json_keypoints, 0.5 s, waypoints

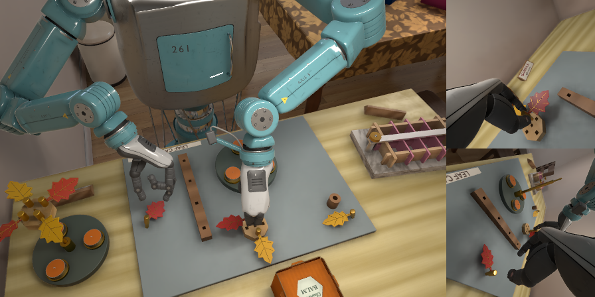R 488 -185 106, 47 -22 -85, 25 96 -11, 20, tips 15 23 124, 15 72 126, 6 43 74. L 586 -4 83, -1 0 -100, -98 20 1, 1, tips 15 -34 124, 16 -55 126, 6 -45 63. Base. Camera 874 -144 715, -60 17 -78, 29 96 -1
{"right": {"points": [432.1, -158.8, 208.1, 483.4, -204.6, 107.8, 493.4, -166.3, 103.4], "thumb": [14.9, 22.7, 124.0], "index": [15.1, 71.9, 125.7], "middle": [5.8, 43.2, 73.7]}, "left": {"points": [586.6, -4.2, 203.2, 575.5, -2.0, 83.2, 596.3, -6.3, 83.1], "thumb": [15.2, -33.6, 123.9], "index": [16.1, -55.2, 125.5], "middle": [6.3, -44.5, 63.4]}, "base": [0.0, 0.0, 0.000]}

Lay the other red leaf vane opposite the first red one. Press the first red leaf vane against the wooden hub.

{"right": {"points": [443.1, -181.0, 174.7, 498.6, -229.5, 78.0, 508.8, -192.4, 73.1], "thumb": [15.0, 22.8, 124.0], "index": [15.0, 71.9, 125.9], "middle": [5.7, 43.4, 74.0]}, "left": {"points": [586.2, -4.2, 189.2, 575.8, -2.3, 69.2, 596.0, -6.0, 69.2], "thumb": [16.2, -43.4, 121.3], "index": [17.9, -44.2, 121.6], "middle": [6.3, -44.6, 63.3]}, "base": [0.0, -0.2, 0.000]}
